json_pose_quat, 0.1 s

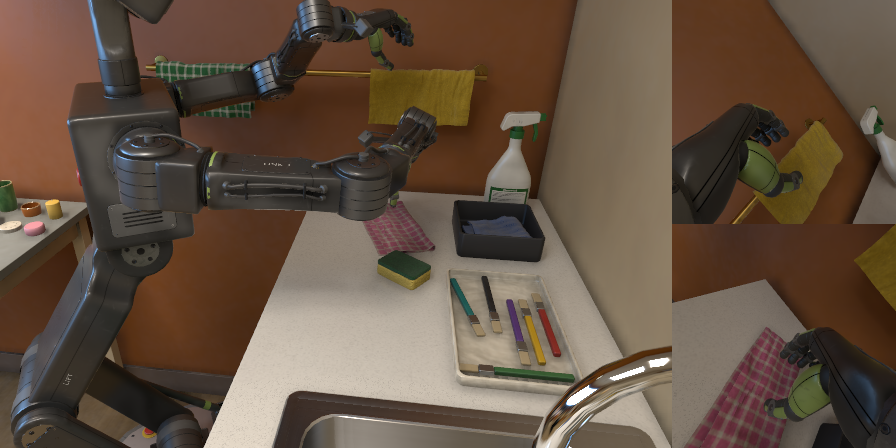R 561 -28 1000, -1 0 -100, 18 98 0, 60, tips 15 9 125, 21 84 125, 4 84 126, -13 85 122, -27 88 110. L 586 8 1315, 64 18 -74, -71 -20 -67, 51, tips 15 -14 124, 21 -80 125, 4 -80 125, -13 -81 121, -27 -83 109. Base. Camera 30 -984 1483, 34 82 -46, 92 -38 0
{"right": {"position": [0.561, -0.028, 1.000], "rotation": [0.005, -0.089, -0.996, -0.002], "gripper": 0.060, "thumb": [0.015, 0.009, 0.125], "index": [0.021, 0.084, 0.125], "middle": [0.004, 0.084, 0.126], "ring": [-0.013, 0.085, 0.122], "little": [-0.027, 0.088, 0.110]}, "left": {"position": [0.586, 0.008, 1.315], "rotation": [0.285, -0.745, 0.563, -0.217], "gripper": 0.051, "thumb": [0.015, -0.014, 0.124], "index": [0.021, -0.080, 0.125], "middle": [0.004, -0.080, 0.125], "ring": [-0.013, -0.081, 0.121], "little": [-0.027, -0.083, 0.109]}, "base": [0.000, 0.000, 0.000]}

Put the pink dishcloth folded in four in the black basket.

{"right": {"position": [0.560, -0.029, 1.001], "thumb": [0.015, 0.010, 0.124], "little": [-0.027, 0.087, 0.110]}, "left": {"position": [0.584, 0.007, 1.316], "rotation": [0.288, -0.744, 0.562, -0.218]}}
